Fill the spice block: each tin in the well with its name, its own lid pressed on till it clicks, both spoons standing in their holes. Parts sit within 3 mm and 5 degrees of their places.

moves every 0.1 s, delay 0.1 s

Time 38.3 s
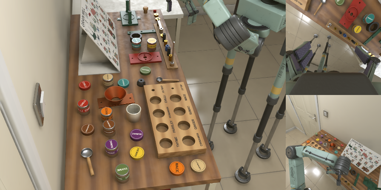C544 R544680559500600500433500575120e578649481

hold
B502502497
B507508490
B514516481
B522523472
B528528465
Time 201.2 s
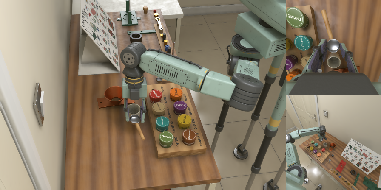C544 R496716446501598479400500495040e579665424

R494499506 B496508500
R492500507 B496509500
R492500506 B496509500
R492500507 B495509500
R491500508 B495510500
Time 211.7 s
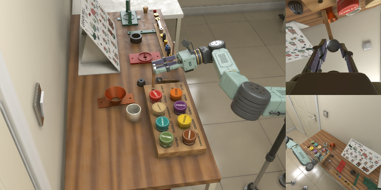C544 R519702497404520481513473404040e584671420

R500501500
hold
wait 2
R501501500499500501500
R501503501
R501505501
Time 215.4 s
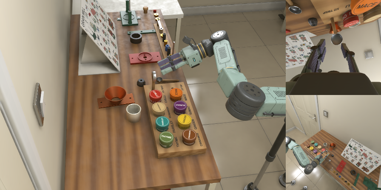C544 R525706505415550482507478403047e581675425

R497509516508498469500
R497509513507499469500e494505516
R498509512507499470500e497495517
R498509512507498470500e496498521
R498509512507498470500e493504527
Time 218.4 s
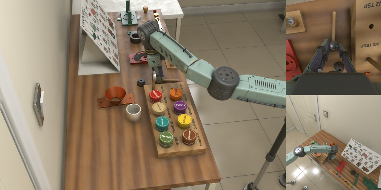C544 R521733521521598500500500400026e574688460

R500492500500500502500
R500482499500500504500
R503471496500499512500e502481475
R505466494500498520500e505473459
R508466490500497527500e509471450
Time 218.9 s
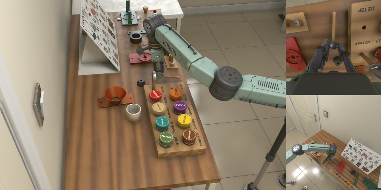C544 R522722520503600500501500400026e575681450

R509470489500497530500e513473450
R511475489499497532500e515475456
R511479490498497532500
R511481490498497532500e511489473
R511482489498497532500e510492479
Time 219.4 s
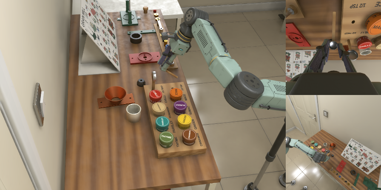C544 R528708514445583497507501400026e582669428

R511482487497497531500e507496485
R513481486496497532500e505498489
R517480483496496532500e506492492
R520483480496496530500e509484495
R520493481497497525500
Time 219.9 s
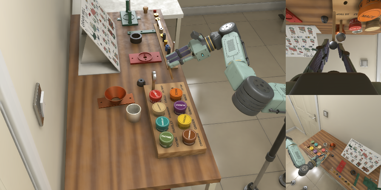C544 R536698505408538490512502401026e586664421

R516504484497497518500
R508511491498498509500
R503512498
R500509500500500500500
R499506500
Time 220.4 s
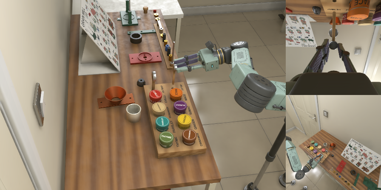C544 R540702500403521487514502401026e586664422

R500504500
hold
R500501500
hold
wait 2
R500500500500501500500
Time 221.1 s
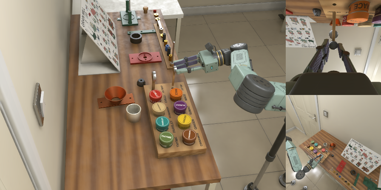C544 R540703500403521487513502401026e586665422

R500500500500503501500
R500501499500504501500
R500503499500502500500
R500505500
R500506501
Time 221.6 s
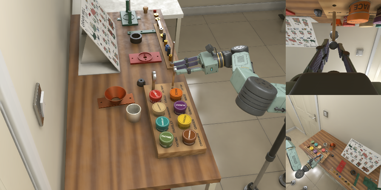C544 R540705500403521491510502400026e587665420

R500506500
R500505500
R500504500
R500503500
R500503500
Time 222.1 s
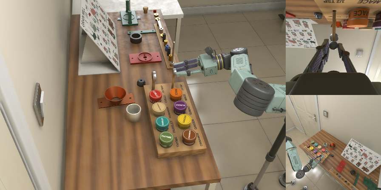C544 R540707500403520491510503400026e586666421

R500503500
R500503500
R500503500
R500504500
R500505500
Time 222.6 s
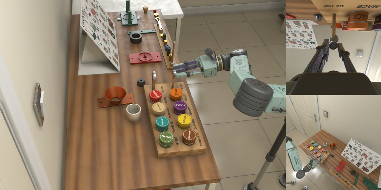C544 R540709500403520491510503400026e585667421

R500506500
R500506500
R500505500
R500505500
R500504500
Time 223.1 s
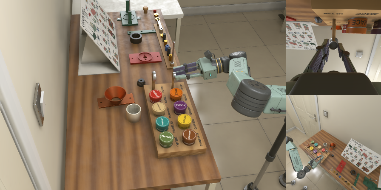C544 R540712500403520491510502400026e584669422

hold
hold
R500500500500500500510
hold
hold
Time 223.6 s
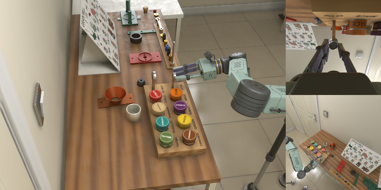C544 R540712500402520491510502400033e584669422

R500500500
R502498500
R507494501
R512487501
R516480502
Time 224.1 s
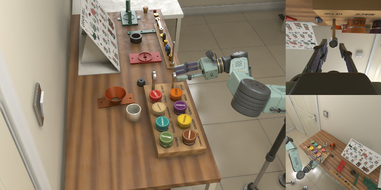C544 R543710501402520491509502400037e585668422

R517473502500500500540e507485501
R517466502500500500540e509481499
R514464501500500500540
R510468500500499500540
R506476501500500500540
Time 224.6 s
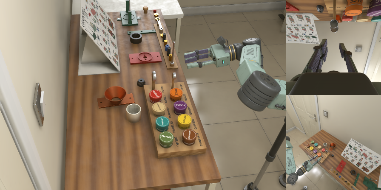C544 R551693501403521491510503400037e589660421

R504482501500500500540
R502489500500500501540
R500495500500500501536
R500499500
hold
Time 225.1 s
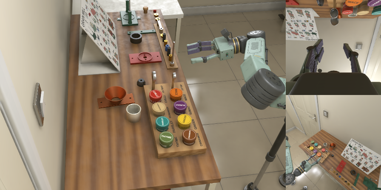C544 R552687501402520491509503400070e590658420

hold
hold
hold
hold
hold
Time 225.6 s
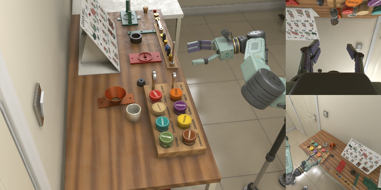C544 R552687501402520491509503400080e590658420

hold
hold
hold
hold
hold
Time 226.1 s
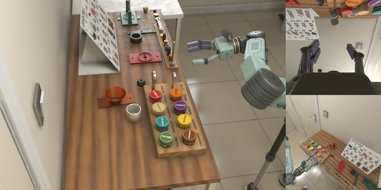C544 R552687501402520491509503400080e590658420

done
